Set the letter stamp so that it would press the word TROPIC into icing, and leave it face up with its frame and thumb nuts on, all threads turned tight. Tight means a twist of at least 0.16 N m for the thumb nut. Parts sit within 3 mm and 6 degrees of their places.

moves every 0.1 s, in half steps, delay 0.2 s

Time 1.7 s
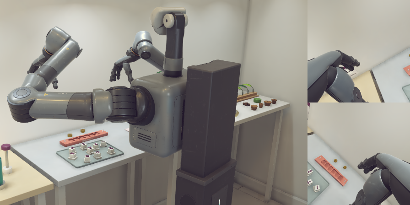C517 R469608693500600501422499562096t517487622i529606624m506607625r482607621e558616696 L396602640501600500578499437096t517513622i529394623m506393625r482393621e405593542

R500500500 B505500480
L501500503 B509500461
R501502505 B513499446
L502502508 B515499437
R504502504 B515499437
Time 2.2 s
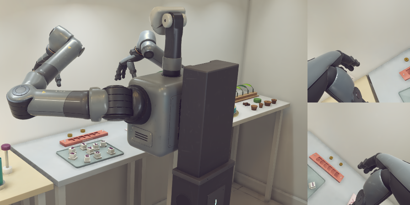C517 R476608698500600501427499568096t517487622i529606623m506607625r482607621e563616695 L399602651501600500573499432096t517513622i529394623m506393625r482393621e402593550

B513499444
B510499458
R497496495 B507500476
L497498495
R495498496
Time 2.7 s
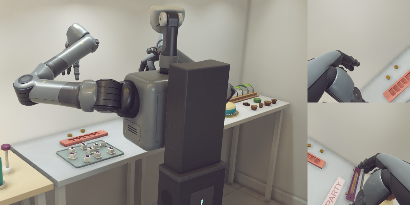C517 R499608712500600500442499581096t517487622i529606624m506607625r482607621e584616690 L414602682500600499557499418096t517513622i529394623m506393625r482393621e396593584

hold
hold
hold
hold
hold
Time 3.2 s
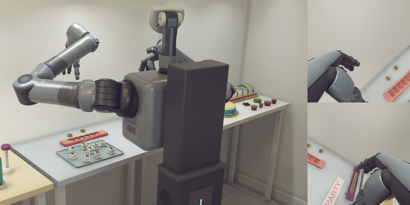C517 R498608712500600501442499582096t517487622i529606624m506607625r482607621e585616690 L414602682501600500557499418096t517513622i529394623m506393625r482393621e395593585

L499500498
hold
hold
hold
Lm500513500r500505501
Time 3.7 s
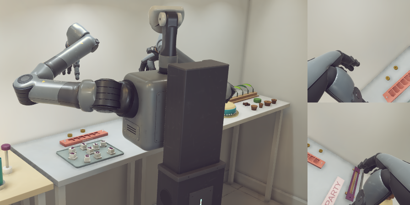C517 R498608712500600501442499582096t517487622i529606623m506607625r482607621e585616690 L413602682501600499557499418096t517513622i529394623m506393625r482393621e395593585

Lm500539491r502527499
Li500501500m500556469r505559478
Lm500547455r504559453
Lm500524461r502535449
hold
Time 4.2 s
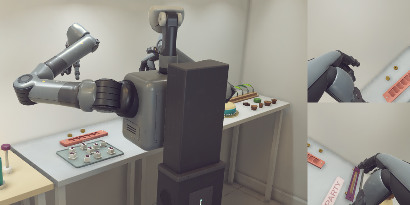C517 R498608712500600501442499582096t517487622i529606623m506607625r482607621e585616690 L414602682501600499557499418077t517513622i529395624m506443605r486439611e395593585

Lr500501488
Lm500500498r500500496
L503506497500508500500t500496501i499509501
L508518488500528500500t500490502i499515502
L510534478500552500500t500489501i499515501
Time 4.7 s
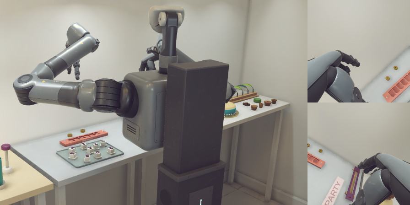C517 R498608712500600501442499582096t517487622i529606624m506607625r482607621e585616690 L414602682501600499557499418071t517513622i529395624m506456576r487460567e395593585

L515548469500572500500t500488500i499513500
L519554464500584500500t500488500i499511500
R498500499 L521558462500590500500t500487500i500505500
R500500500 L524558465500592500500t500493500i500505500
R502500501 L524558465501592498500t500495500
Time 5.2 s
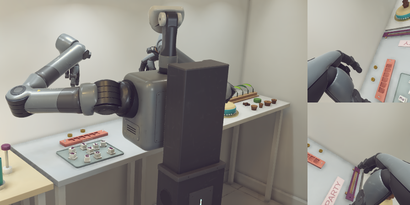C517 R498608712500600501442499582096t517487622i529606623m506607625r482607621e585616690 L418613674500600499500499400042t517495623i527417625m506456575r487460566e393600572

L522558465499592498500t500497500
L522558465498592499500t500497500
L523560463498592499500t500497500i500505500m500500499
L523560463498592499500t500501500i500501500m500500499
L523558463498592499500t499499500i500499500m500501500
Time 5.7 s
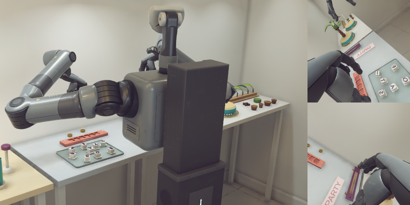C517 R498608712500600501442499582096t517487622i529606623m506607625r482607621e585616690 L424629665500600500424500435033t517488623i526421625m506456575r487460566e395609567

L523558463498592499500i500498500m500500501
L522558465499592502500t500499500
L524558465499592502500e502488538
L524558465498594501500e492454535
L522556465498592501500e492444535
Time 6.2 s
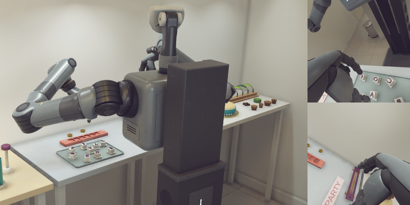C517 R498608712500600501442499582096t517487622i529606623m506607625r482607621e585616690 L430645655500600501401500515031t517487623i526421625m506456575r487460566e397616575

L522558465500588500500e497450539
L522568467500584500500e502460538
L516572473500568500500e505478533
R498500499 L509566484500538500500e505492520
L504550493500514500500e504504509
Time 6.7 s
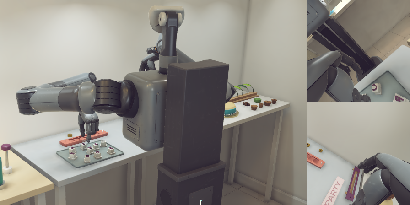C517 R498608712500600501442499582096t517487622i529606623m506607625r482607621e585616690 L436663645500600500444500583031t517487623i526421625m506456575r487460566e396604585

L501526498
hold
hold
R502500501
hold
L500504500t500496500i500504500
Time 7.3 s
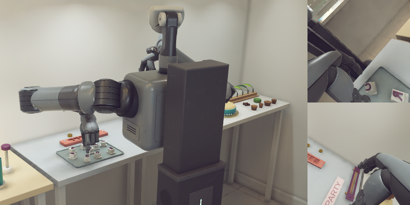C517 R498608712500600501442499582096t517487622i529606624m506607625r482607621e585616690 L437671644500600500453500589031t517487623i526421625m506456575r487460566e397604588

L501516496t500490500i499510500
L504530495t500488500i499512500
L504536495t500489500i499512500
L503536497t500490500i500506500
L501534498t500492500i500506500
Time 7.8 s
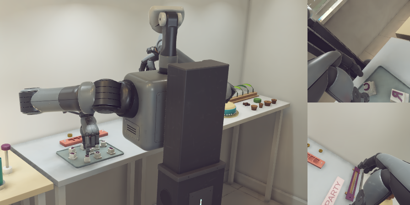C517 R498608712500600501442499582096t517487622i529606624m506607625r482607621e585616690 L437675643500600500453500588019t517479624i526430625m506456575r487460566e398605588

L500524500t500497500
L501512498t500500499i499504499m500500499
Lt501492497i499511496m500500497r500500498
Lt502484495i499517494r500500497
Lt503480494i499518493m500500497
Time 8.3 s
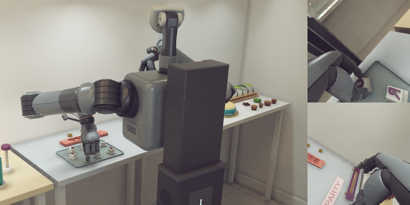C517 R498608712500600501442499582096t517487622i529606623m506607625r482607621e585616690 L438682643500600500453500588009t516472624i525436626m506456575r487460566e399609588

L500500500m500500497r500500497
Li498518493m500500497r500500497
Lm500500497
Lm500500497r500500497
hold
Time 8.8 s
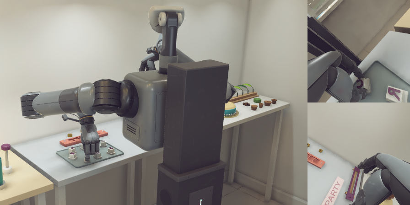C517 R498608712500600501442499582096t517487622i529606623m506607625r482607621e585616690 L438682643500600500453500588007t515471623i525439625m506456570r487460562e399609588

Lt505481494m500500497r500499497
L500490500
L500466500m500500497r500499498
L497442503500492500500
L492426512498472499500
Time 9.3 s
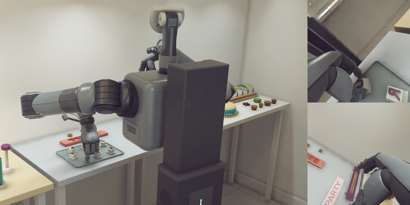C517 R498608712500600501442499582096t517487622i529606624m506607625r482607621e585616690 L438681643500600500453500588007t515471623i525438625m506456566r487459558e399609588

L485432525498448499500m500499499r500499499e489466487
L479464536498426501500e490476483
L475490543498414501500e492490477
L472500546498408501500e492500469
L471500544498408501500e492496469
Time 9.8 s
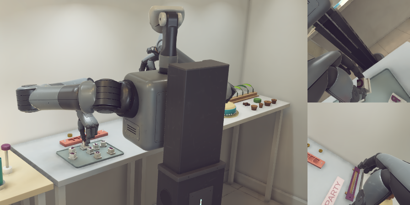C517 R498608712500600501442499582096t517487622i529606623m506607625r482607621e585616690 L435666648499600499425500566007t515471623i525438625m506455564r486458556e396601585

L473500544499408502500e491492464
L473500544499408504500e492490462
L473502544499408504500e492488460
L473502544499408504500e493484465
L473502542498408506500
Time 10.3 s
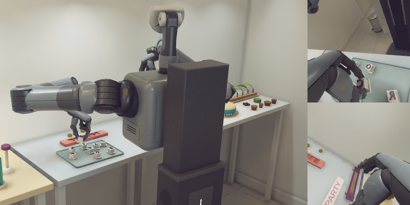C517 R498608712500600501442499582096t517487622i529606624m506607625r482607621e585616690 L428666659499600495400499494007t515471623i525438625m506455564r486457556e394600577

L473500544500408508500
L475500543500410508500t506481495
L477500543500412508500
L477500543502412509500
L477500543502414509500
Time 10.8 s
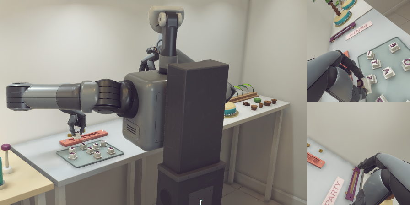C517 R498608712500600501442499582096t517487622i529606624m506607625r482607621e585616690 L420666672499600491447492416007t516471623i525438625m506455564r486457556e393596571

L475500543499412510500
L475502545499408512500
L476502547501408513500
L477502545501408513500e527528580
L475508545498408514500e538522594
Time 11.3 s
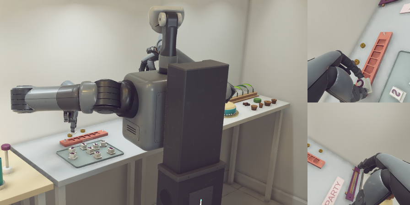C517 R498608712500600501442499582096t517487622i529606623m506607625r482607621e585616690 L413666684500599488528489405007t517471623i525438625m506455564r486457556e394601579

L478518540498418514500e545524592
L489536526499448510500e536526562
L495546511498476506500
R499498498 L498532499
L499510498
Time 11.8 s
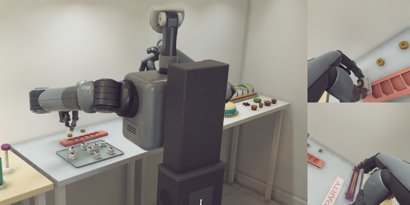C517 R498608712500600501442499582096t517487622i529606623m506607625r482607621e585616690 L407671694499599487585494448007t517471623i525438625m506455564r486457556e403608600

hold
hold
R502500501 L504500501
L504502499500502500500
L507504496
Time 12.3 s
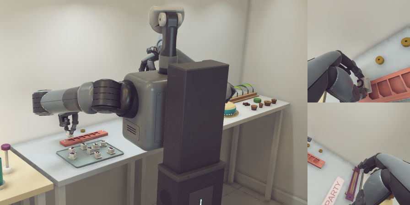C517 R498608712500600501442499582096t517487622i529606623m506607625r482607621e585616690 L406675694499599486587494451007t517471623i525438625m506455564r486457556e405610601

L508506494500502500500
L508508494500504500500
L507510496
L505510497
L504510499
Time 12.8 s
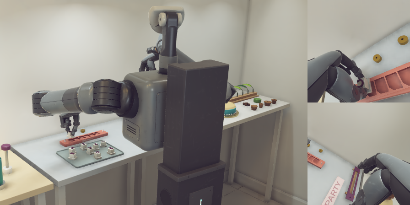C517 R498608712500600501442499582096t517487622i529606624m506607625r482607621e585616690 L408676693498599486586494449007t517471623i525438625m506455564r486457556e405611600

L502510499
L500510500
L499506502
L501502502502502501500
L500502500506502500500
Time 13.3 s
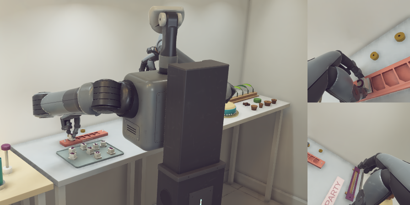C517 R498608712500600501442499582096t517487622i529606624m506607625r482607621e585616690 L409679693498599486586494449007t517471623i525438625m506455564r486457556e405612600

L499504496513500497500
L500506492518500497500
L498508491518500497500
L499508496513500499500
L499508498
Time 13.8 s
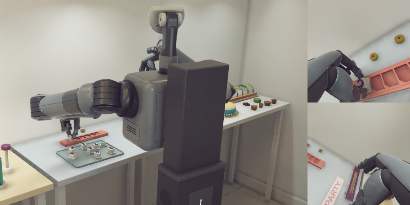C517 R498608712500600501442499582096t517487622i529606623m506607625r482607621e585616690 L409680693499600493585497448007t517471623i525438625m506455564r486457556e403614596

hold
L500502500
hold
hold
Lt503487496i499513495
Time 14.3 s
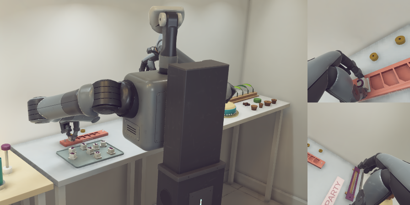C517 R498608712500600501442499582096t517487622i529606623m506607625r482607621e585616690 L409681692500600500585500448007t517471623i525438625m506455564r486457556e403615593

L501500502t501496499i500504499
Lt500501500i500499500
L500498500t500501500i500499500
Lt500502500i500498500
Lt500502500i500498500
L500498500t501506500i501494500m500501502r500501502
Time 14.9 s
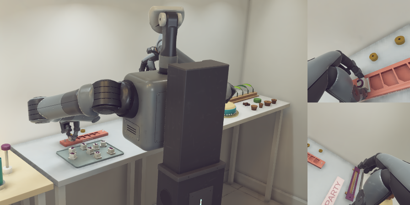C517 R498608712500600501442499582096t517487622i529606623m506607625r482607621e585616690 L409681693500600500585500448010t516473624i525436625m506455564r486457556e403615594

L500492500t501511500i501489500m500500506r500501505
L500470500t500512500i501487500m500500506r500501505e494482500
L506448500500496500500i501491500m500500506r500501505e493472504
L533436495492476500500m500500505r500501505
L565438489484452499500m500501505r500501505
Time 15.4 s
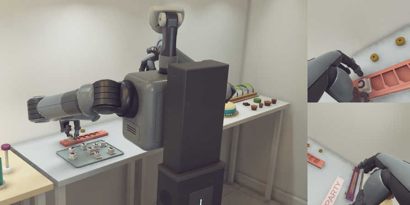C517 R498608712500600501442499582096t517487622i529606624m506607625r482607621e585616690 L409679693500600500585500448025t517482624i526425625m506455569r487459560e402613594

L595460487475430501500e563502599
L612486486468416503500e587484620
L612500486469418508500e596446623
L602502485470426512500e604414610
L583508484473438513500e606426588
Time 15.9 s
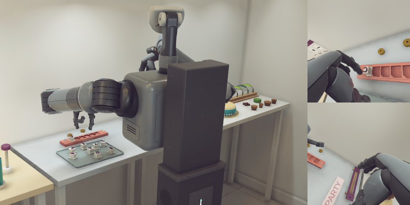C517 R498608712500600501442499582096t517487622i529606624m506607625r482607621e585616690 L428667689503599484600496494031t516487624i526421625m506456575r487460566e413610612

R499498498 L558520487480454511500e593466560
L533524495490474507500e560496529
R496500499 L513514497e527502514
L501504498500498500500
hold
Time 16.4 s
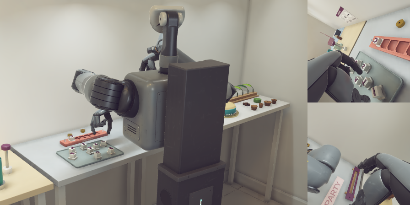C517 R498608712500600501442499582096t517487622i529606623m506607625r482607621e585615690 L446670685505594467591510541031t516487624i526421625m506456575r487460566e437597632

L500500500
R502500501 L504506501t500494500i499506500
L506520500t500488500i499511500e513496506
L505532495500502500500t500488500i499512500e516494509
L505536495t501489500i499513500e517498507
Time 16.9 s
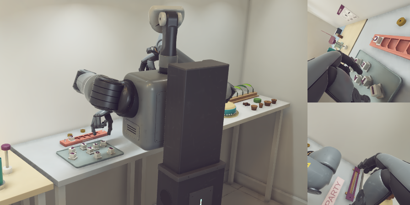C517 R498608712500600501442499582096t517487622i529606623m506607625r482607621e585616690 L447671685505594467590510543030t516486624i526422625m506456575r487460567e438597632

L505536497t500491500i499506500e519508507
L502532499t500497500i499505500
L501524498t500497500
R500500500 Lt501497499i499507498
L498504499t502492498i499511497m500500498r500500498
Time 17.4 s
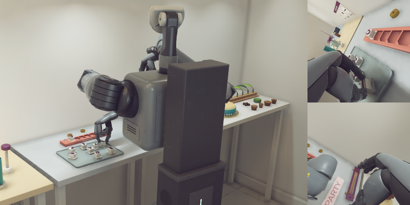C517 R498608712500600501442499582096t517487622i529606624m506607625r482607621e585616690 L448680685505594466590510542008t517471624i525437625m506456575r487460567e442598634

Lt502491497i499511496m500500497r500500497
Lt502491498i499509497
Lm500500497r500500497
Lt502490498i499509497m500500497r500500497
Lt502489498i499510497m500500497
Lm500500497r500500497
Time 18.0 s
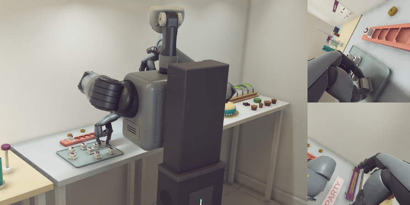C517 R498608712500600501442499582096t517487622i529606623m506607625r482607621e585616690 L448682684505594466590510542008t516472623i525439625m506456571r487460563e442599634

Lm500500497
hold
L500488500t502491498i499509497m500500497r500499498
L500466500t503492498e493472502
L493442504502508499500i499508498m500499498e484440499
Re500498500 L479424509503520497500r500499499e473424492
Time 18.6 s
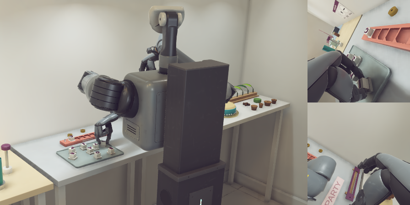C517 R498608712500600501442499582096t517487622i529606623m506607625r482607621e585616690 L448681684505594466590510542008t516472624i525438625m506456566r487459559e442599634

L451432517504538495500t502491498i499509497r500499500e454438481
L423464530507562491500t502490498i499511497r500499500
L407492536509576490500i499511496r500499499
L402500537507580490500t502488497i499512496m500500499
L407508536504578493500
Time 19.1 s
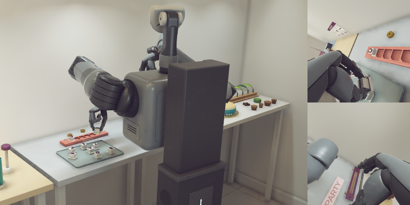C517 R498608712500600501442499582096t517487622i529606623m506607625r482607621e585615690 L438666689500595469599505515008t517472624i525438625m506455564r487458558e432583630

L416524532504572495500t502487497i499513496e449492459
L438540522503554497500t503487497
L470548512502526499500
L493540504502508501500t503489497i499512496
L500522500t503491498i499509497
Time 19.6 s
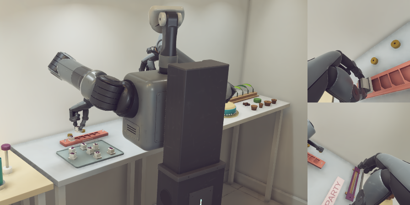C517 R498608712500600501442499582096t517487622i529606624m506607625r482607621e585616690 L415671697489596476587498451008t516472624i525439625m506455563r486457557e417580619

Lt502495499i499506498m500500501r500500501
Li499505498m500500503r500501502
Lm500500504r500501503
Lt502494499r500501503
Lt502492498i499508498
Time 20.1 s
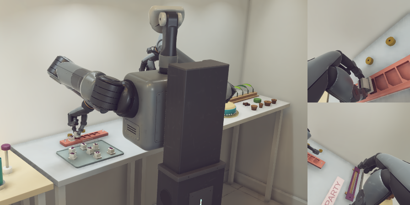C517 R498608712500600501442499582096t517487622i529606623m506607625r482607621e585615690 L414676698487597478585499448009t517472624i525438625m506455565r486457557e417583620

L500504500500504500500t502491498i499509498m500500499r500500499
L500508500502510501500
L501510498502510501500i499509497m500500498
L502510499t501492498i499508497
L500508500t501493499
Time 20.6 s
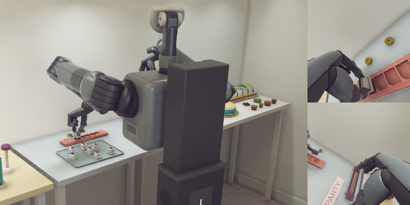C517 R498608712500600501442499582096t517487622i529606623m506607625r482607621e585616690 L414677698486597479584499445009t517472624i525438626m506455566r487458559e416583619

L496504501i499507498m500500501
L498502499499500504500t502492498i499508498
L502504499500500508500t502491498
L506506500500500515500t502492498
L508506500498500520500i499508498
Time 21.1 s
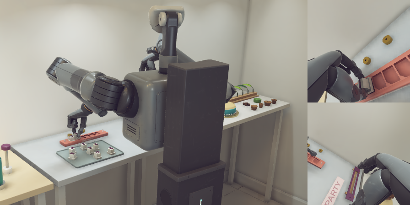C517 R498608712500600501442499582096t517487622i529606624m506607625r482607621e585615690 L413679698485597479582500443009t517472624i525438625m506455566r487458558e416584619

L508508500499500516500t501494499i499507498r500500501
L504508501
L500508500t501495499m500501501
Lt502495499i500506498r500500501
Lm500500502
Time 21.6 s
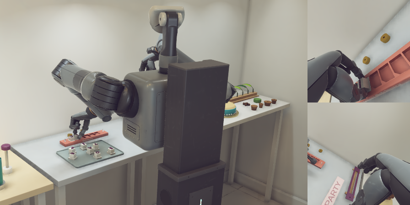C517 R498608712500600501442499582096t517487622i529606624m506607625r482607621e585615690 L415681698473594479582510443009t516472624i525438626m506455566r487458559e420587623

Lt502493498
hold
Lt501497499i500503499
L500500500t500501500i500501500m500501499
Li500499500
Lt500502500i500498500
L500498500t500502500i500498500
Lt500504500i500497500e503496503
L500498500t500508500i501491499m500500503r500501503
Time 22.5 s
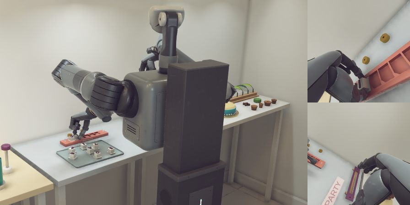C517 R498608712500600501442499582096t517487622i529606624m506607625r482607621e585616690 L415681698473594479582510443011t516474623i525436625m506457568r487458560e420587623

L502496501t500512500i501487499m500500505r500501504
L502484501i501488500m500500506r500501505
L500462500
L497444487499512496500r500500502e476450475
L497430468497528487500t501500500m500499501r500500501e452426443
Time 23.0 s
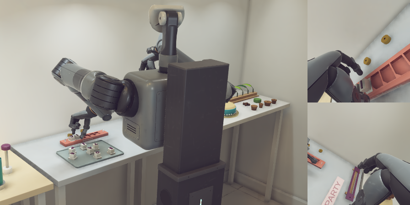C517 R498608712500600501442499582096t517487622i529606623m506607625r482607621e585615690 L415679698473594479582510443030t516486624i526422625m506457573r487459565e420586623

L495442445498550479500r500500501e431428408
L494472426497568472500e419446375
L493496413498578470500e424470358
L496502410502582471500e439482354
L498504410506584473500
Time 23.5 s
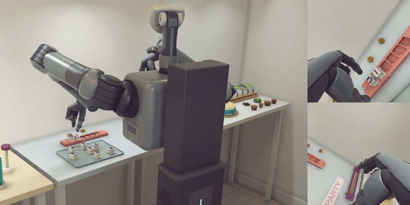C517 R498608712500600501442499582096t517487622i529606623m506607625r482607621e585616690 L414666686482597486552498415031t517486623i526421625m506456574r487460566e406570604

L499504415507584475500e476492379
L499514431507568481500e490496424
L497528458505542489500e495504467
L498530479502520494500e497508495
L498518491
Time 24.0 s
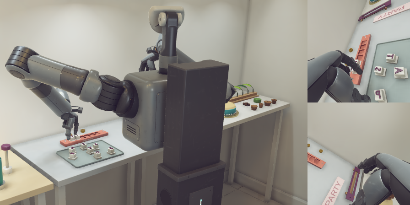C517 R498608712500600501442499582096t517487622i529606623m506607625r482607621e585616690 L414668665498600500485499401031t517486623i526421625m506456574r487459566e396567571

L500504500501502498500
L500500500
hold
hold
hold
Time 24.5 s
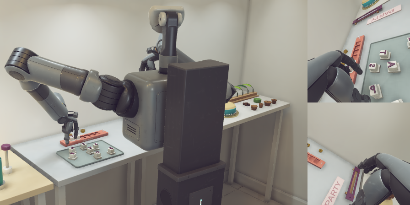C517 R498608712500600501442499582096t517487622i529606623m506607625r482607621e585615690 L414671664500600500479500402031t517486623i526421625m506456574r487459566e396568570

L502512494t500497500i500504500
L505526491t500491500i499509500
L507536491t500488500i499513500
R498500499 L504538493t500489500i499513500
L503536497499502502500t500490500i500507500
R502500501 L502530501t500497500i500503499
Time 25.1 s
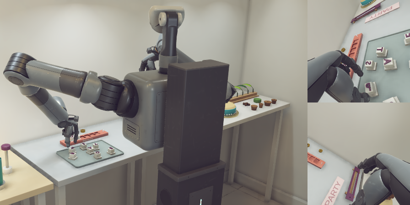C517 R498608712500600501442499582096t517487622i529606624m506607625r482607621e585615690 L415676662500600500479500402020t517479624i526429625m506456574r487459566e394573569

L502516501t500496499i499508498
L501506498t501490497i499515495m500500497r500500497
Lt502482494i499520492
L500500500i498518493m500500497r500500497
Lt503481494m500500497r500500497
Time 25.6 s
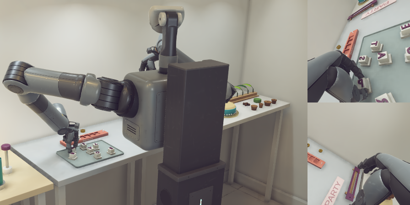C517 R498608712500600501442499582096t517487622i529606624m506607625r482607621e585616690 L416682662500600500478500402009t517473624i525438625m506456574r487459566e393579570

Lm500500497r500500497
Li499518493m500500497r500500497
hold
Lt505483495m500500497r500499497
hold
